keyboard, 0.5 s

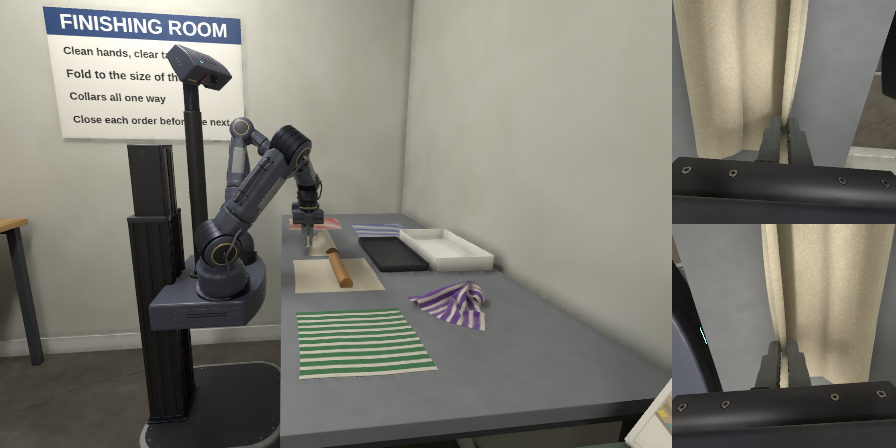R -98 365 1287, 0 100 0, 99 0 15, 8. L -122 365 1446, 0 100 0, -99 0 -15, 7. Base. Camera 401, 0 22 97, 100 -1 0

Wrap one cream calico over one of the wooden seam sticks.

R> d36 r14 w5 k1 j5 L> d36 r14 w5 k1 j5
